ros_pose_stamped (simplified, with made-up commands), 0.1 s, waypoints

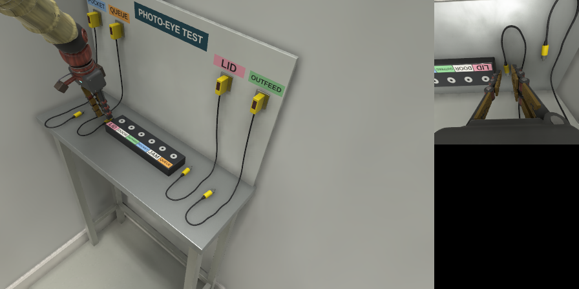R 733 314 53, 22 -4 -97, 18 98 1, 25. Camera 173 -290 663, 70 24 -68, 43 -89 13
pose: {position: {x: 0.7330, y: 0.3140, z: 0.0531}, orientation: {x: 0.093, y: 0.989, z: -0.008, w: 0.114}}
gripper: {position: 0.0246}

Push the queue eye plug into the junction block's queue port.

pose: {position: {x: 0.7333, y: 0.3142, z: 0.0527}, orientation: {x: 0.075, y: 0.991, z: -0.007, w: 0.114}}
